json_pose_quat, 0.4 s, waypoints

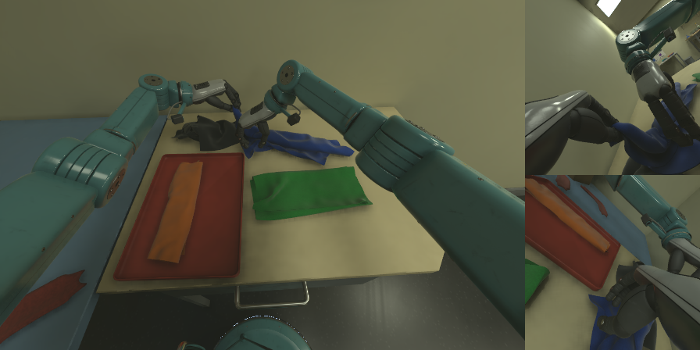R 640 29 831, -1 0 -100, 9 100 0, 28, tips 15 25 124, 21 68 125, 4 68 125. L 731 83 895, 19 -59 -78, -37 70 -61, 0, tips 13 -43 125, 22 -49 125, 5 -51 127. Base. Head 0 52. Camera 195 0 1238, 62 0 -78, 0 -100 0
{"right": {"position": [0.640, 0.029, 0.831], "rotation": [0.005, -0.043, -0.999, -0.001], "gripper": 0.028, "thumb": [0.015, 0.025, 0.124], "index": [0.021, 0.068, 0.125], "middle": [0.004, 0.068, 0.125]}, "left": {"position": [0.731, 0.083, 0.895], "rotation": [0.029, -0.212, 0.920, -0.327], "gripper": 0.000, "thumb": [0.013, -0.043, 0.125], "index": [0.022, -0.049, 0.125], "middle": [0.005, -0.051, 0.127]}, "base": [0.000, 0.000, 0.000], "head": [0.000, 0.900]}

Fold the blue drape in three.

{"right": {"position": [0.641, 0.030, 0.818], "rotation": [0.004, -0.047, -0.999, 0.003], "index": [0.021, 0.069, 0.125], "middle": [0.004, 0.069, 0.125]}, "left": {"rotation": [0.029, -0.211, 0.920, -0.328], "thumb": [0.018, -0.073, 0.112], "index": [0.019, -0.032, 0.117], "middle": [0.005, -0.037, 0.120]}, "head": [0.001, 0.899]}
